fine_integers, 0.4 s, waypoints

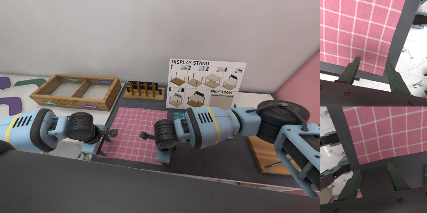R 314 18 853, 2 0 -100, 100 2 2, 56. L 307 294 850, 3 -2 -100, -100 -3 -3, 56. Base. Head 8 50. Camera 145 11 1388, 64 9 -77, 14 -99 0
31429,1752,85337,21927,22263,272,5551,30738,29371,84998,-22415,21834,-566,5623,0,0,0,1393,8716

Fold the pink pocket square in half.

29180,4361,85167,22127,22420,-48,5551,28461,31977,84775,-22515,21997,-89,5623,-8,7,-1,1388,8702
